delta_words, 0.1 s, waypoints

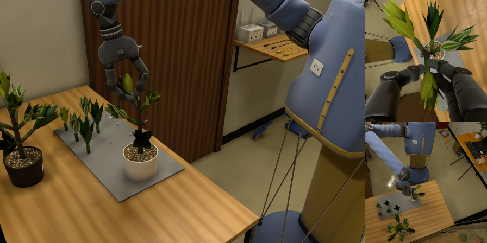R -130 486 929, 28 96 -7, -94 26 -23, 0, tips 0 -12 175, 15 12 176, -15 5 175. Base. Camera 772, 2 53 85, 100 -4 0

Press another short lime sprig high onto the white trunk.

R down 3 tipaway 1 tipleft 1 open 7t500495500i500506500m500507500 B500500499
